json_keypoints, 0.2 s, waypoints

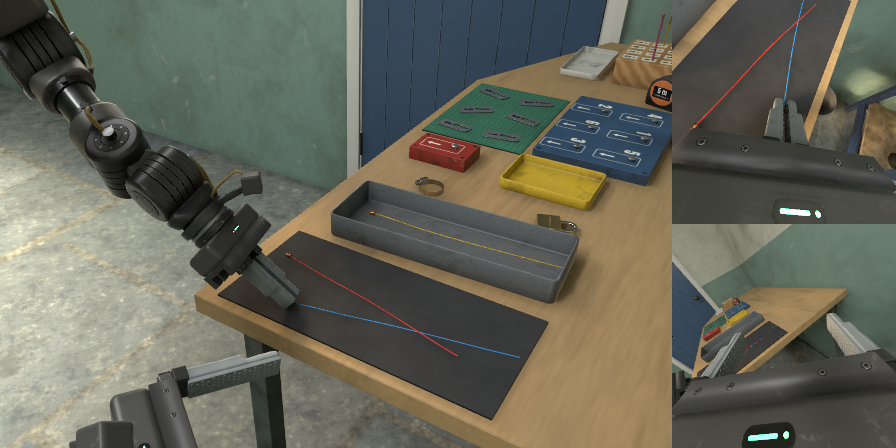R 390 -411 161, 98 15 -9, 13 -97 -19, 110. L 457 -77 15, 60 -44 -67, -58 -81 0, 5. Camera 330 -739 556, 24 81 -54, 96 -29 -1
{"right": {"points": [272.4, -429.4, 172.2, 381.9, -348.0, 173.4, 399.1, -474.4, 148.7]}, "left": {"points": [384.7, -24.8, 95.7, 449.8, -87.1, 15.5, 464.3, -66.9, 15.4]}}

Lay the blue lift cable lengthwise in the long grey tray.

{"right": {"points": [272.3, -429.3, 172.3, 381.8, -347.8, 173.5, 399.0, -474.3, 148.8]}, "left": {"points": [365.1, -10.7, 99.6, 431.6, -71.0, 19.4, 443.3, -54.7, 19.3]}}
